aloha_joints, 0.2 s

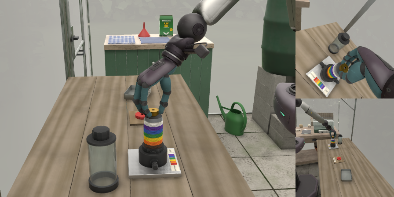R joints -3 22 21 110 -8 14 -4, 517 207 165, 0 -1 -100, 86 50 -1, 22, tips 15 28 124, 22 64 125, 3 65 125, -12 59 121, -28 61 109. Torso joints 737. Base. Camera 424 1017 499, 13 -93 -35, -99 -13 0
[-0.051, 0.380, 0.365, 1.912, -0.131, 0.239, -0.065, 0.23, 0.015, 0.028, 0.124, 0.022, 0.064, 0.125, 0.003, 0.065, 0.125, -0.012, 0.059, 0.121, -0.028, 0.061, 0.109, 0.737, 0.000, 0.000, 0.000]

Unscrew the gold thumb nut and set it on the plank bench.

[0.277, 0.483, 0.691, 1.864, 0.046, 0.324, -0.581, 0.08, 0.013, 0.037, 0.122, 0.021, 0.058, 0.124, 0.004, 0.061, 0.124, -0.012, 0.059, 0.122, -0.028, 0.061, 0.109, 0.737, 0.000, 0.000, 0.000]
